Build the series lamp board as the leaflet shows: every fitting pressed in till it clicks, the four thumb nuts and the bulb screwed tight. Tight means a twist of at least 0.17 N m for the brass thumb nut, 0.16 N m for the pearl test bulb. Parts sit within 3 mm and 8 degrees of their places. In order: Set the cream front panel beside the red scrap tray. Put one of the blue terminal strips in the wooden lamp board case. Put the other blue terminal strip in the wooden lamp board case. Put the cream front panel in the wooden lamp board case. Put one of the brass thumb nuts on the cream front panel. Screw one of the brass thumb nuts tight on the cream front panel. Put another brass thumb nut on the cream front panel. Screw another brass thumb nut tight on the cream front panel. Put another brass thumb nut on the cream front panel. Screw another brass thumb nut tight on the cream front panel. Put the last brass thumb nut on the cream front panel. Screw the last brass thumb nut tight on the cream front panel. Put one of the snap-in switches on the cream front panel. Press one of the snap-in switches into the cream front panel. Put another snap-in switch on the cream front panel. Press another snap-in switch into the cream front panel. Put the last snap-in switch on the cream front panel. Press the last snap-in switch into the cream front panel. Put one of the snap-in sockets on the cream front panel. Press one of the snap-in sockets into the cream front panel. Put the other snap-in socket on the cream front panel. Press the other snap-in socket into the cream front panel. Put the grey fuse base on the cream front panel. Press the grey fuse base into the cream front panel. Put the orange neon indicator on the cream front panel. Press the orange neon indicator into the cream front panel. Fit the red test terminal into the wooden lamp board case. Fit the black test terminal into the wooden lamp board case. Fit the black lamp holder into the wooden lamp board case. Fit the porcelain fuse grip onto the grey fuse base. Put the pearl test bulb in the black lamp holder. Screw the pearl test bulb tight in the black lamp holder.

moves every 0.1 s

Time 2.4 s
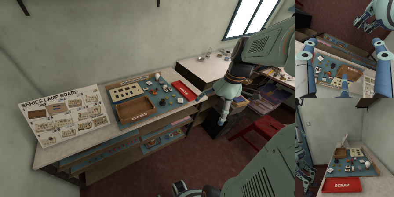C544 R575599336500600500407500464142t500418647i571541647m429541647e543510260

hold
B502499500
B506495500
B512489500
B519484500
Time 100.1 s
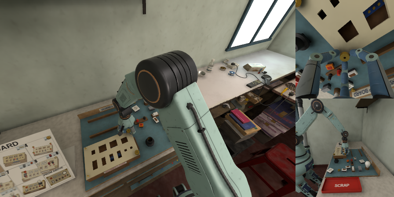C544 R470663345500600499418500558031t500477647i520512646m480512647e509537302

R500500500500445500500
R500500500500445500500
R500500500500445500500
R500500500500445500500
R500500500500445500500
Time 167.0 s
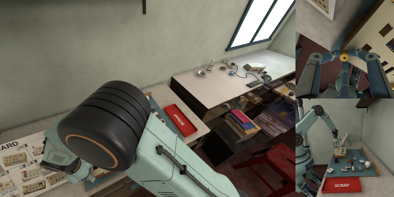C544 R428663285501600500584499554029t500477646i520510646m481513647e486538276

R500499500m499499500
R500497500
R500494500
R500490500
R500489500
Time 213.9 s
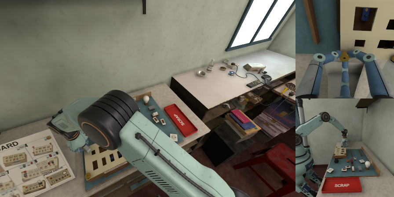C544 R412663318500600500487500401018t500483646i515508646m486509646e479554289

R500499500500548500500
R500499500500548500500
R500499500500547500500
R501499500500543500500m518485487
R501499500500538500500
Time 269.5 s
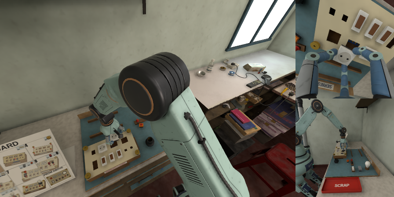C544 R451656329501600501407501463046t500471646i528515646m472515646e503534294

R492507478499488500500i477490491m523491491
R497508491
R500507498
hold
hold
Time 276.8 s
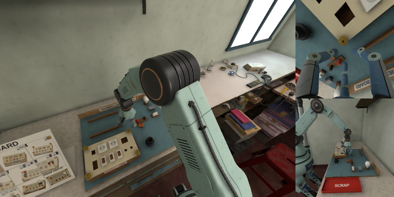C544 R472657356500600499436501576041t500472647i525514647m475514647e511537304

R529502539501547500500
R530502539501548500500
R529502539501548500500
R529503538500548499500
R530504539500548499500
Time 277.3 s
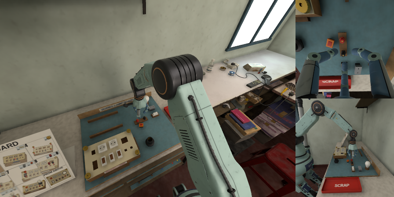C544 R489658378500600499522501598041t500472647i525514647m475514647e517544315

R529505539501547500500
R528505538501547500500
R527506536501544500500
R524507532501539499500
R518508523500529499500
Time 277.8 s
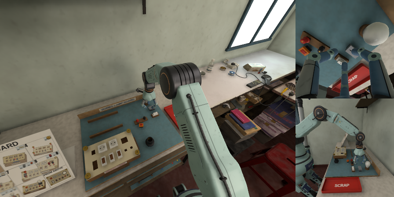C544 R503662397500600499586500551041t500472647i525514647m475514647e524555325

R512509515500519500500
R506506508501510500500
hold
hold
hold
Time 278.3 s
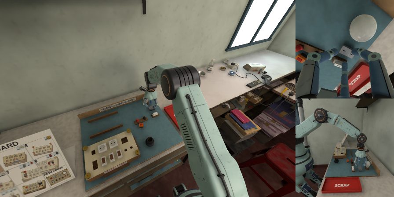C544 R505664400500600500592500540041t500472647i525514647m475514647e525558328

R499506500
R499513501
R500516500
R500515500
R500511500
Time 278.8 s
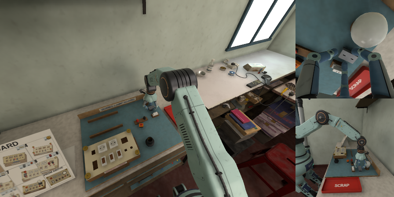C544 R505670400500600500592500540041t500472647i525514647m475514647e525562330

R500507500
R500503500
hold
hold
Rt500513500i490494500m510494500
Rm511494500
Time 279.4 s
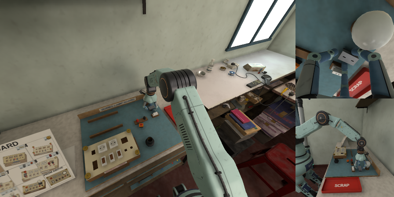C544 R505671400500600500592500540036t500475647i523513647m477513647e525563330

Rt500509500i489494500m511494500
Rt500505498i494497497m506497497
Rt500513493i484491490m517491490
Rt500520488i475486483m526486483
R500498500t500522487i472485481m528485481
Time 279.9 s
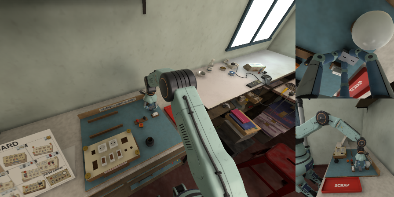C544 R505672400500600500592500540025t500482646i519510647m481510647e525563330

R500494500t500521489i473485483m528485482
R496487495500498500500t500519490i473485483
R490478485500494500500
R481475472500488500500
R473476460500483500500
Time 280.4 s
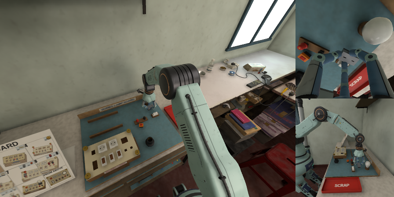C544 R501663394500600500587500549024t500483646i519510646m481510647e523554325

R468481454500480500500
R467485452499479500500
R467488452499479500500
R467490451499479500500
R466491451499479500500
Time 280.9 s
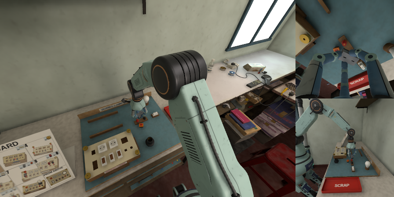C544 R483655368500600501562499578024t500483646i519510646m481510647e516538309

R466492451499478500500i472486483m528486482
R466494451499478500500
R466495451499479500500
R466495451499479500500
R467496451499479500500
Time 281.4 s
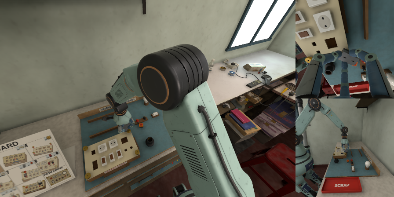C544 R464652341501600500525499597024t500483646i519511646m481510647e510531296

R466497451499478500500
R466498451499479500500
R466499451499479500500
R466501451499478501500
R467503451499478501500
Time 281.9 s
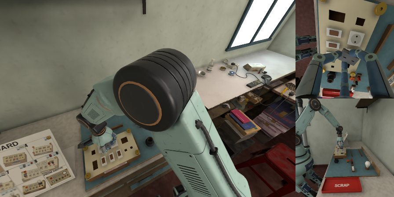C544 R446651314501600500484500599024t500483646i519511646m481510647e502530285

R469504454499480500500
R473507461500483500500
R480511472500488501500
R488512483499493501500i471487482m529486481
R495510493
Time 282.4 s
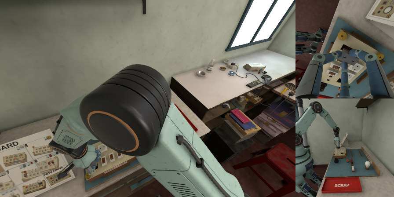C544 R433656295501600500457500591024t500483646i519511646m481510647e493533279

R499507499
hold
hold
hold
R501502500502498500500
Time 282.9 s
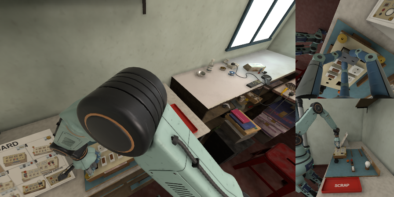C544 R433657295500600500457500590024t500483646i519511646m481510647e492534279

R502504499504497500500
R501505499504498500500
R500505499
R500506500
R500507500t500518491m530487481
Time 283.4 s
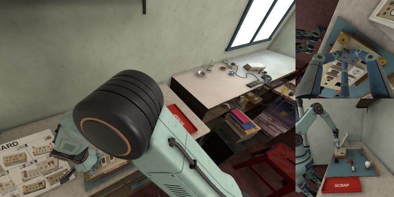C544 R433661295500600505455496589024t500483646i519511646m481510647e491535278

R500507500
R500505500
R500503500
hold
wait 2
Rt500509496i484493493m516493492
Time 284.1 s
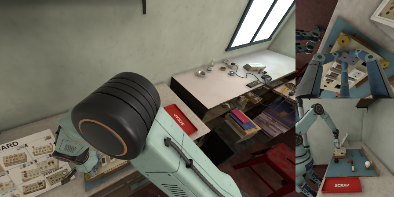C544 R433663295500600505455496589024t500483646i519511646m481510647e489536279

Rt500499500i499500500m501500500
Rt500498500i502501500m498501500
Rt500496500i503502500m497502500
Rt500493500i504502499m496502499
Rt500493500i504502499m497502499
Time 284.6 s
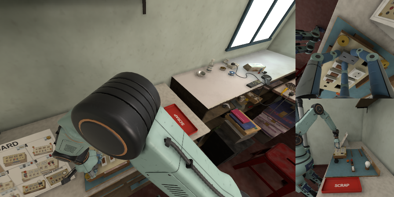C544 R433663295500600505455496589033t500478646i522513647m477512647e489536279

Ri501500500m499501500
hold
hold
R500499500
R500497500
R500495500
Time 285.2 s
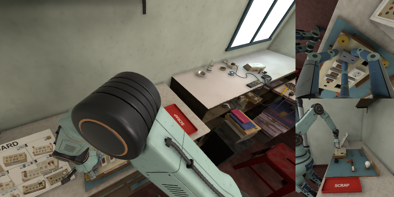C544 R433662295500600505455496589038t500473646i523513647m476513647e490536279

R500491500
R500487501
R500489500
R500495500
hold
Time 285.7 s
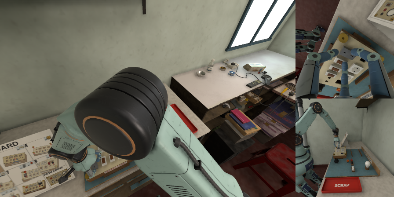C544 R433657295500600505455496589038t500473646i523513647m476513647e492533278

hold
hold
R499500501499500500500t500504501i495498500m505497500
R499500503
R498501504499500500500t500505500i495497500m505497500
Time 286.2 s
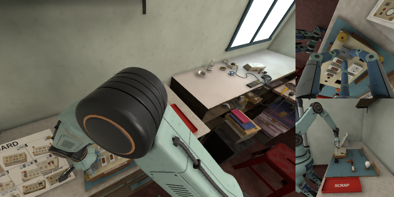C544 R433657296500600504455497589030t500477647i520512647m480511647e492534278

R498501503498500500500t500506500i495497500m505497500
R499501503t500506500i495497500m505497500
R499500503t500505500i495497500m505497500
R499500502499500500500t500506500i495497500m505497500
R499501502t500506500i495497500m505497500
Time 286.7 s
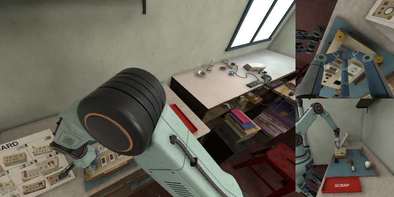C544 R432658297500600501455499589013t500486647i513507647m487507647e492535280

R499501502t500505500i495497500m505497500
R499500502499500500500t500506497i492495496m508495496
Rt500501499i498499499m502499499
R500501501
R500504500t500499501
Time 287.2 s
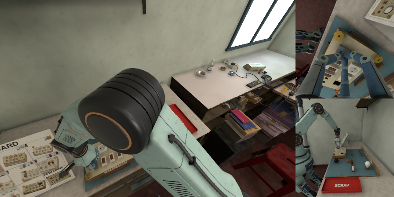C544 R432658298500600500455500589003t500490646i508505646m492504646e491535280

R500507500
R500508500
R500508500
R500509500
R500512500
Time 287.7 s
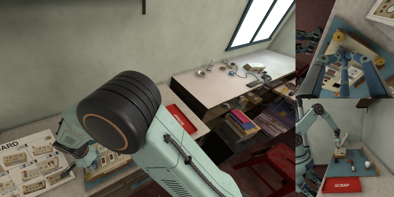C544 R431661298500600500455500589003t500490646i508505646m492505646e489537281

R500512500t500504498i495497497m506497497
Rt500509496i489493493m512493493
Rt500514493i483489488m518489488
Rt500516491i480488485m520488485
R498509502i480489485
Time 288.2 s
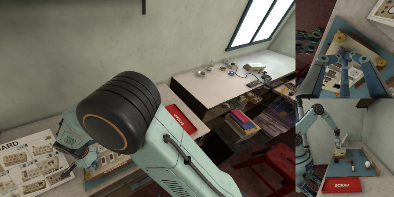C544 R431661298500600500455500589000t500493644i506503644m495503644e489537281

R498500503t500507495i489494491m511494491
R500491504t500490501i506504500m493504500
R508487511500502500500t500479503i519511503m481511503
R518487520500504500500t500479503i519512503m480512503
R529491531500506500500
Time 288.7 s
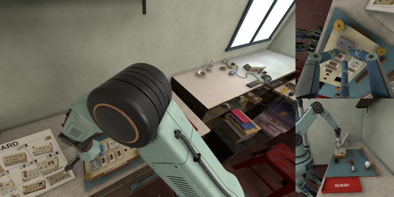C544 R437656304500600500458500591036t500473646i522512646m478513646e494534282

R535495540500508500500
R539497544500509500500
R540498545500509499500
R540500544501508499500
R540501544501508500500
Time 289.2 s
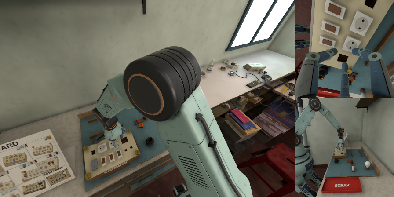C544 R459655328500600500473500596044t500470647i525515646m474515646e506531291

R540502544500509500500
R539503544500509499500
R539506544501508499500
R538508543501508499500
R536511540501508499500
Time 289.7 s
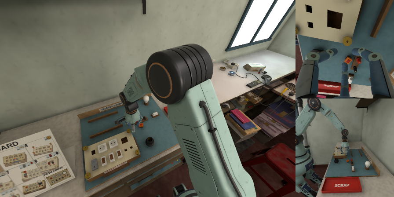C544 R480658351500600499489501599044t500470647i525515646m474515646e514533302

R532514535501507500500
R522515525501505500500
R512515514
R505510506500501499500
hold
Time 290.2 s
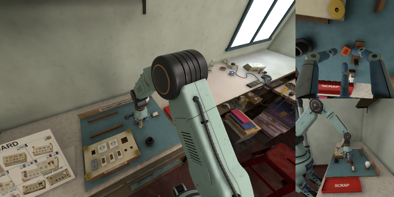C544 R489665361500600499496501600044t500470647i525515646m474515646e517539310

hold
R500500499
R500501499
R500506500501500500500
R499512500
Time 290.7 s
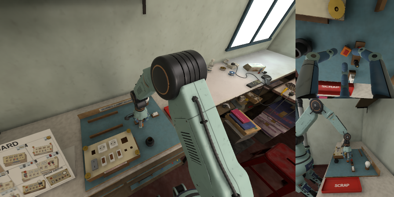C544 R489666361500600500496500600044t500470647i525515646m474515646e517539310

R499515500
R500515500
R500512500
R500508500
hold
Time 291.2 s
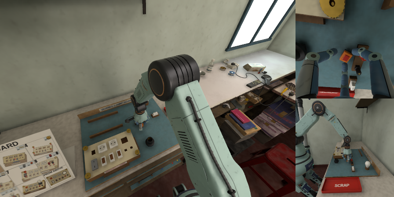C544 R488673361501600500496500600044t500470647i525515646m474515646e515543313

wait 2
Rt500505500i496498500m504498500
hold
Rt500505500m504498500
Rt500505500i496498500m504498500
Rt500505500i496498500m504498500
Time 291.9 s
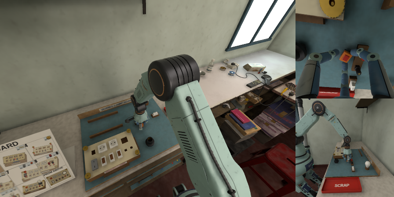C544 R488673361500600500496500600034t500476647i522513646m478513646e515543313

Rt500505500i501500500m499500500
Rt500505500
Rt500505500
Rt500505500
Rt500505500
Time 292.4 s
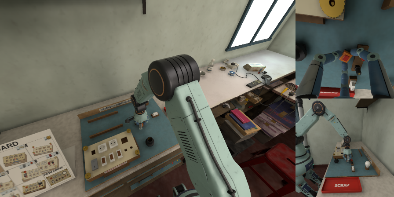C544 R488673361500600500496500600029t500484647i523513646m477513647e515543313

Rt500505500
Rt500505500
Rt500505500
Rt500505500
Rt500505500
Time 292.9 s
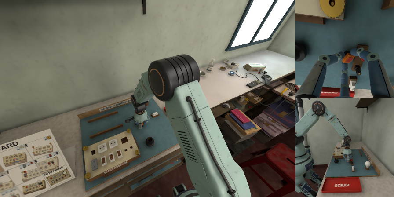C544 R488673361500600500496500600024t500492647i523513646m477513647e515543313

Rt500503499i495498499m505498499
Rt500508495i487493495m513493495
Rt500501500i496498500m501500500
Rt500504499i495498498m505498498
Rt500509495i488494494m513494494
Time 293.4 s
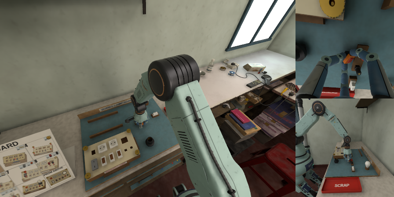C544 R488673361500600500496500600019t500496646i521512647m478512646e515543313

Rt500514491i481490490m519490490
Rt500512492i482490491
R500494500m518490491
R500483500t500510494
R497473497500502500500i482491491
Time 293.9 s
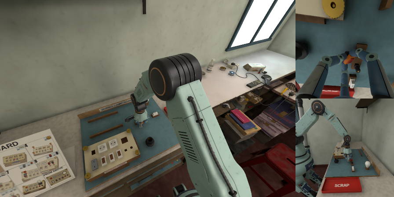C544 R488669361500600500496500600016t500498644i520511646m479511645e516541312

R491469492500505500500
R480470485500510500500
R468474477500516500500
R459481470499521500500
R456487467499523500500
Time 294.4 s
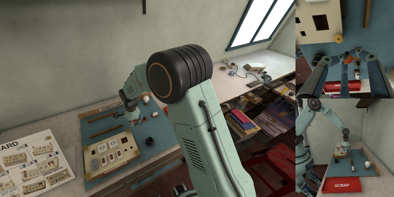C544 R475655351500600501520499598016t500498644i520511646m479511645e514533301

R456492467499523500500
R455495467500523500500
R454497467500523501500
R454499466499523501500m519492492
R455501466499524501500
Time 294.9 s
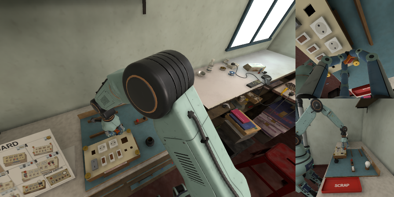C544 R451652333501600500559499580016t500498644i520511646m479511645e503534294

R455503467500524501500
R457505468500523500500
R458506469500521500500
R464507474500518501500t500509495i481492491m519491491
R473509480500514501500
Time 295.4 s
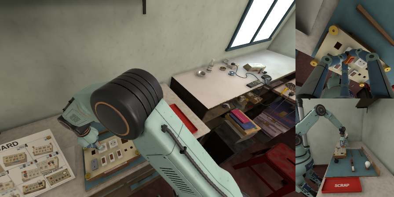C544 R428654316501600500587499550016t500498645i520511646m480512646e490540287

R485509488499509501500
R494509495
R499507500
hold
hold
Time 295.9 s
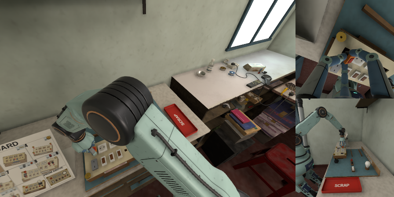C544 R423658313500600500590500543016t500498645i520511646m480512646e486543287

hold
R503500498501499499500
R505502497502498499500
R503504497
R501506499i480493491
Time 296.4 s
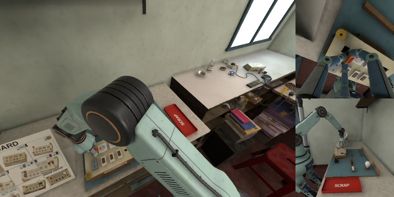C544 R425659312501600501590498544016t500498645i520511646m480512646e487543286

hold
R500502500
hold
hold
R500495500
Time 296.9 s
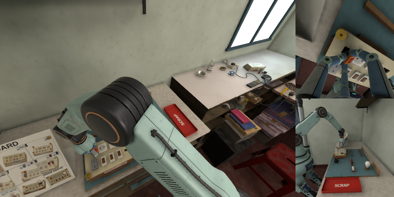C544 R425660312501600501590498545016t500498645i520512646m479511646e486543287

R501490502501500499500
R505486511502499498500
R511486522502498497500
R515491530503498496500
R516497534504498495500t500508495i481492490m520492490
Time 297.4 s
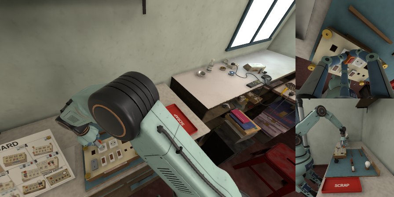C544 R430654322506600506588492547016t500498645i520512646m479511646e489541288

R516500535504498494500
R517502535504498494500
R517503534504498495500
R516503534504497495500
R516504534504497494500
